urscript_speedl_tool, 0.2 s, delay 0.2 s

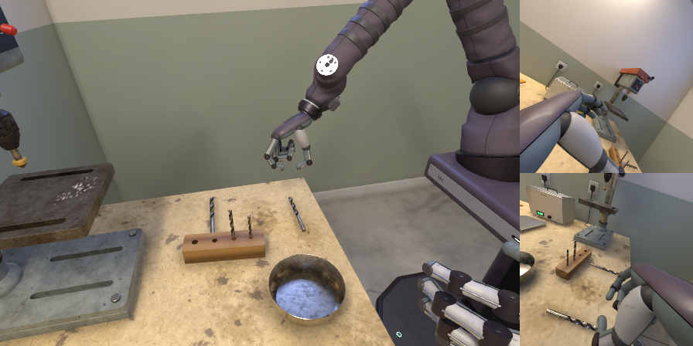R 61 418 639, 1 94 -33, -99 -3 -10, 15, tips 16 20 122, 15 64 123, 6 35 79, -9 32 70, -22 32 62. L 198 231 184, -47 20 86, 87 25 42, 114, tips 15 24 137, 21 -109 141, 4 -109 141, -13 -110 136, -28 -111 118. Camera 519, -2 55 84, 100 4 0

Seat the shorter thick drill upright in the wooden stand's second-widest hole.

speedl(in_tool([0.002, 0.002, 0.007, 0.02, -0.04, -0.02]), a=5) # right
rq_move(222) # right
set_thumb([0.000, 0.000, 0.000]) # right
set_index([0.000, 0.000, 0.000]) # right
set_middle([0.000, 0.000, 0.000]) # right
set_ring([0.000, 0.000, 0.000]) # right
set_little([0.000, 0.000, 0.000]) # right
speedl(in_tool([0.000, 0.000, 0.000, 0.00, 0.00, 0.00]), a=5) # left
rq_move(0) # left
set_thumb([0.000, 0.000, 0.000]) # left
set_index([0.000, 0.000, 0.000]) # left
set_middle([0.000, 0.000, 0.000]) # left
set_ring([0.000, 0.000, 0.000]) # left
set_little([0.000, 0.000, 0.000]) # left
